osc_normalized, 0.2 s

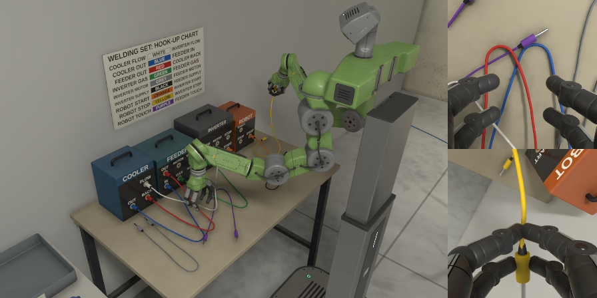R 594 -309 356, 46 -28 -84, 78 57 24, 0, tips 18 -4 146, 18 6 147, -18 12 146, -18 -13 145. L 408 460 170, 0 0 -100, 0 100 0, 44, tips 18 30 147, 18 -30 146, -18 -30 146, -18 30 147. Base. Camera -501 1344 1227, 56 -64 -53, -75 -66 1

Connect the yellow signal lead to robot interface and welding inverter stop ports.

[-0.010, 0.002, 0.313, -0.173, -0.131, 0.107, 1.00, 0.000, 0.000, 0.000, 0.000, 0.000, 0.000, 0.000, 0.000, 0.000, 0.000, 0.000, 0.000, 0.000, 0.000, 0.000, 0.000, 0.000, 0.000, 0.32, 0.000, 0.000, 0.000, 0.000, 0.000, 0.000, 0.000, 0.000, 0.000, 0.000, 0.000, 0.000, 0.000, 0.000, 0.000]
